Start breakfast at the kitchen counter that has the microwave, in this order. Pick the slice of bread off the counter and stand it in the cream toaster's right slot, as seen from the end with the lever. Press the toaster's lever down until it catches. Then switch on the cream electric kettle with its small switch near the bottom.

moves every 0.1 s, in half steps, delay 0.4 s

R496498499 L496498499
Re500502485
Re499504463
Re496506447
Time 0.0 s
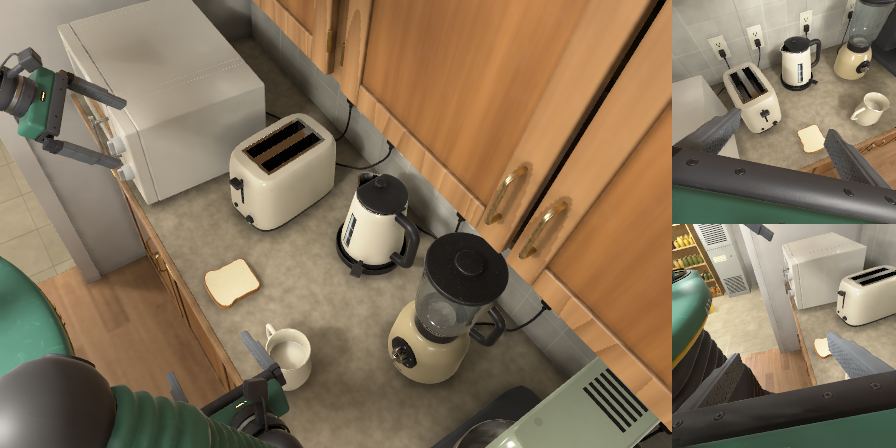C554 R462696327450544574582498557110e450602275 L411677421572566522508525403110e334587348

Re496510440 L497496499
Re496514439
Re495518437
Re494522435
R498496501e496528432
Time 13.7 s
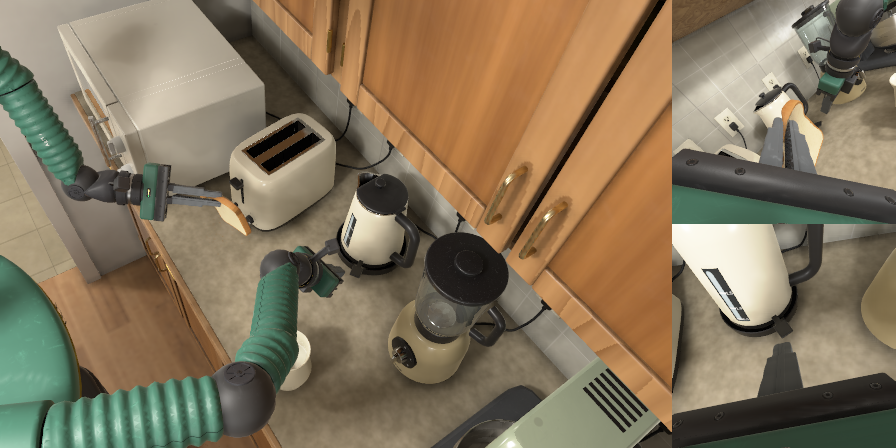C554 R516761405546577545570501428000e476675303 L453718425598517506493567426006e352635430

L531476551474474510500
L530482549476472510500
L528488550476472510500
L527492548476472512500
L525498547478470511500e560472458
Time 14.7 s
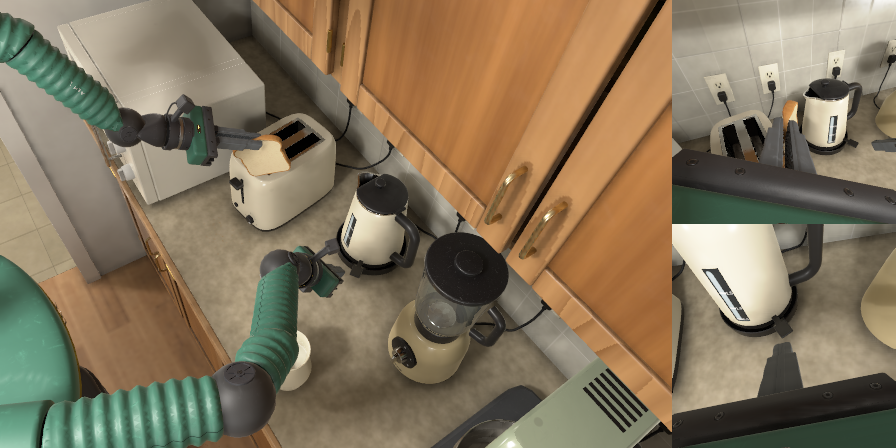C554 R516761405546577545570500428000e476675303 L470708453583542535526526407006e367617414

L521500548479468513500e553522469
L519502547479470513500
L521502546479470513500
L520502544481472512500e531552513
L518500536484476509500e524554522
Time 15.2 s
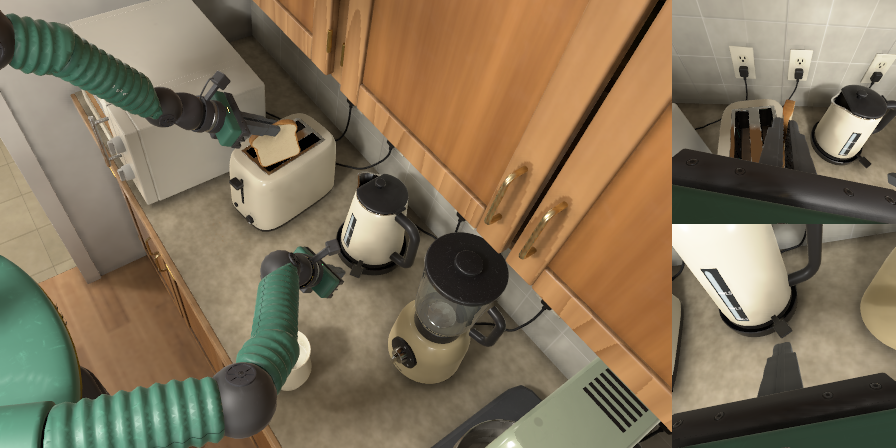C554 R517761404546577545570501428000e476674303 L478708465568558544548510413006e386616399

L510500532488480508500e518552524
L503498518493488504500e514534517
L497496505
hold
hold
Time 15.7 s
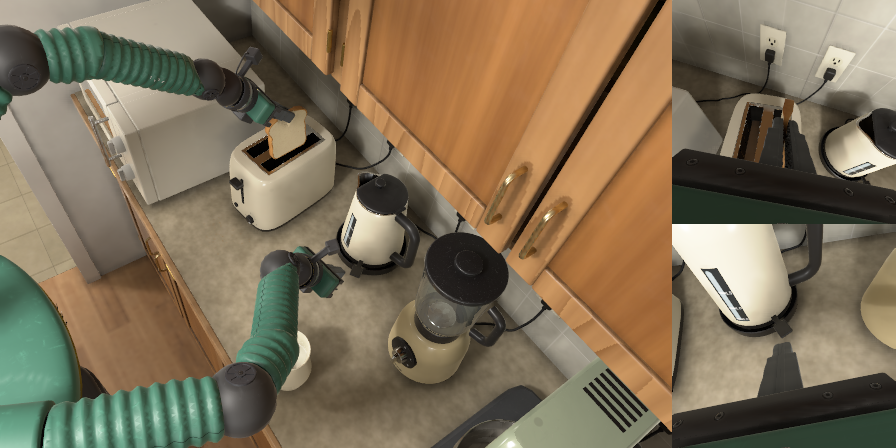C554 R517761405546577545570501428000e476675303 L484709476550573547567501426006e392627402

hold
hold
hold
hold
hold
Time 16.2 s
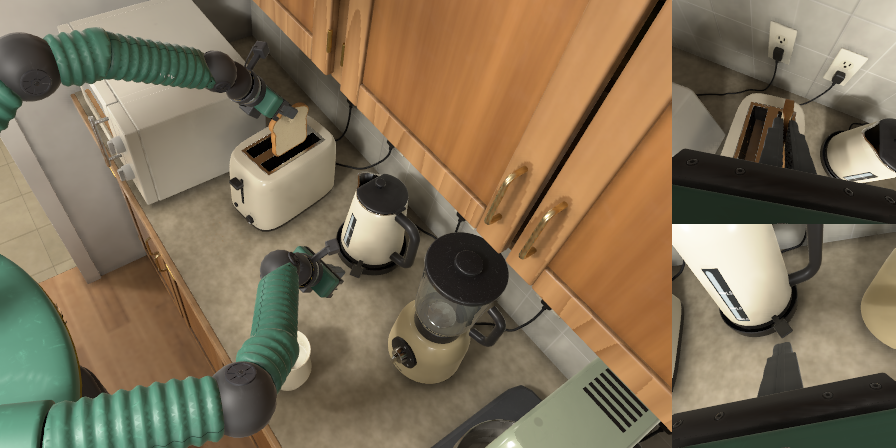C554 R516761405546577545570501428000e476674303 L484709478548574547570500429006e393628403

L505502503
L513510507
L509530508e508544520
L503548503e504542520
L497562499e508544519
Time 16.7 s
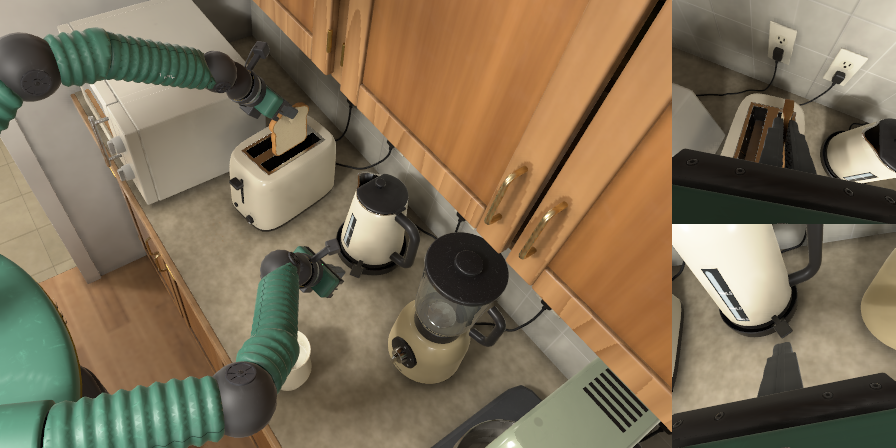C554 R516761405546577545570501428000e476674303 L485709478548574547570500429006e393629403

L495568497e509546516
L495564497e509548516
L497550497
L497528497
hold
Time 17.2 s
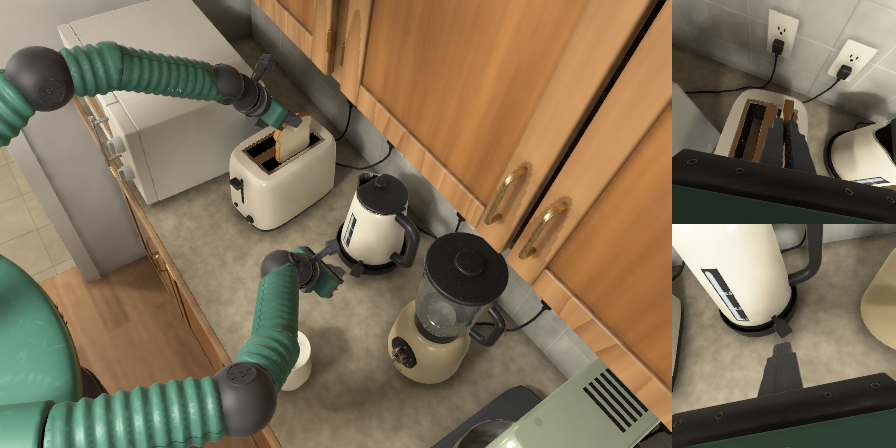C554 R517761405546577545570501428000e476675303 L487722479547574547570501429006e395638407

hold
hold
hold
L497496497
L497496497
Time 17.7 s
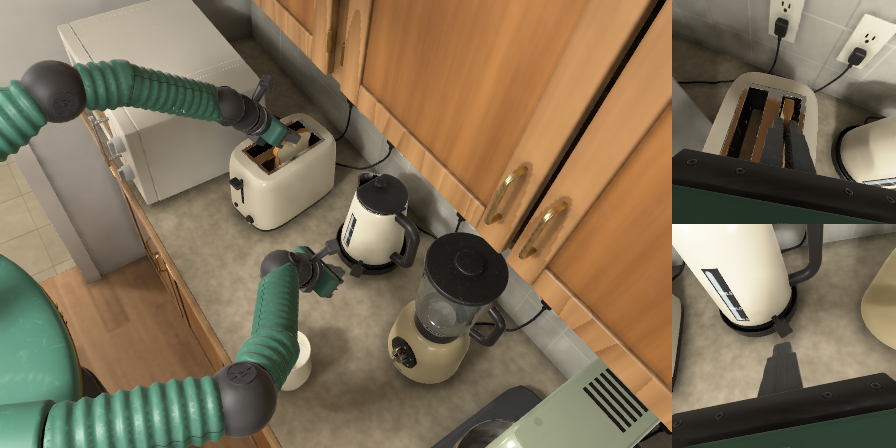C554 R517761405546577545570501428000e476675303 L487731479548574547570500429006e396643408

hold
L495496497
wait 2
L497496497
L497496497500500500528
hold
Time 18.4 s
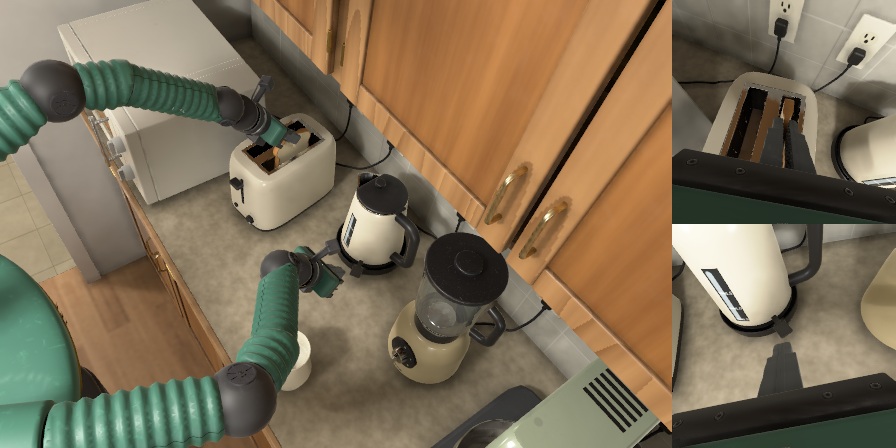C554 R516761405546577545570501428000e476675303 L486731479548574547570500428006e396642408

hold
hold
hold
hold
L494488494
L486470488
